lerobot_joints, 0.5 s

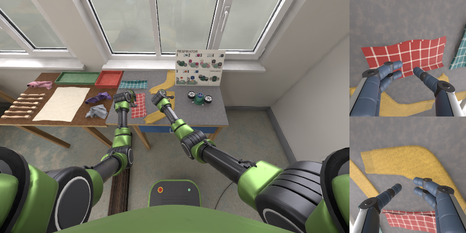R joints -32 36 55 -38 -46 -132, 719 91 838, 28 0 -96, -96 0 -28, 24, tips 0 -21 145, 12 20 146, -12 19 146. L joints 10 21 79 13 -45 165, 720 313 837, 28 0 -96, 96 -1 28, 22, tips 0 20 145, 12 -19 147, -12 -19 147. Torso joints 606. Base. Head 0 57. Camera 105 2 1599, 54 0 -84, 0 -100 0
{"right_j1.pos": -31.7, "right_j2.pos": 36.1, "right_j3.pos": 54.6, "right_j4.pos": -38.2, "right_j5.pos": -45.7, "right_j6.pos": -132.2, "right_grip.pos": 19, "right_thumb_x.pos": 0.0, "right_thumb_y.pos": -21.1, "right_thumb_z.pos": 145.3, "right_index_x.pos": 11.5, "right_index_y.pos": 19.7, "right_index_z.pos": 146.4, "right_middle_x.pos": -11.5, "right_middle_y.pos": 19.3, "right_middle_z.pos": 146.5, "left_j1.pos": 10.3, "left_j2.pos": 21.2, "left_j3.pos": 78.7, "left_j4.pos": 12.5, "left_j5.pos": -44.7, "left_j6.pos": 164.9, "left_grip.pos": 17, "left_thumb_x.pos": 0.0, "left_thumb_y.pos": 19.9, "left_thumb_z.pos": 145.4, "left_index_x.pos": 11.5, "left_index_y.pos": -19.0, "left_index_z.pos": 146.8, "left_middle_x.pos": -11.5, "left_middle_y.pos": -18.9, "left_middle_z.pos": 146.8, "t1.pos": 606.5, "forward.pos": 0.0, "left.pos": 0.0, "turn_left.pos": 0.0, "pan.pos": 0.1, "tilt.pos": 57.2}

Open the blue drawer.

{"right_j1.pos": -35.7, "right_j2.pos": 11.8, "right_j3.pos": 86.0, "right_j4.pos": -50.1, "right_j5.pos": -46.3, "right_j6.pos": -125.2, "right_grip.pos": 26, "right_thumb_x.pos": 0.0, "right_thumb_y.pos": -25.2, "right_thumb_z.pos": 145.3, "right_index_x.pos": 11.5, "right_index_y.pos": 24.7, "right_index_z.pos": 146.4, "right_middle_x.pos": -11.5, "right_middle_y.pos": 24.4, "right_middle_z.pos": 146.4, "left_j1.pos": 10.3, "left_j2.pos": 21.3, "left_j3.pos": 78.6, "left_j4.pos": 12.5, "left_j5.pos": -44.7, "left_j6.pos": 164.9, "left_grip.pos": 17, "left_thumb_x.pos": 0.0, "left_thumb_y.pos": 20.5, "left_thumb_z.pos": 145.5, "left_index_x.pos": 11.5, "left_index_y.pos": -18.9, "left_index_z.pos": 146.8, "left_middle_x.pos": -11.5, "left_middle_y.pos": -18.9, "left_middle_z.pos": 146.8, "t1.pos": 606.4, "forward.pos": 0.1, "left.pos": 0.1, "turn_left.pos": 0.0, "pan.pos": 0.1, "tilt.pos": 57.2}
